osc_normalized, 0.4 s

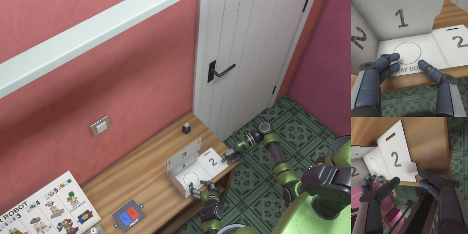R 492 -202 817, 11 55 -83, -16 -81 -56, 39, tips 0 -29 145, 12 28 147, -12 28 146. L 482 -4 801, 84 -4 -54, -16 -97 -17, 38, tips 0 26 145, 12 -28 147, -12 -28 146. Base. Camera 9 460 2400, 44 -32 -84, -59 -81 -1

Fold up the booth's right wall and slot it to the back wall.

[0.020, 0.048, -0.047, 0.000, 0.000, 0.000, 0.38, 0.000, 0.000, 0.000, 0.000, 0.000, 0.000, 0.000, 0.000, 0.000, 0.000, 0.000, 0.000, 0.000, 0.000, 0.000, 0.24, 0.000, 0.015, -0.001, 0.000, 0.000, 0.000, 0.000, 0.000, 0.000, 0.000, 0.000, 0.000]
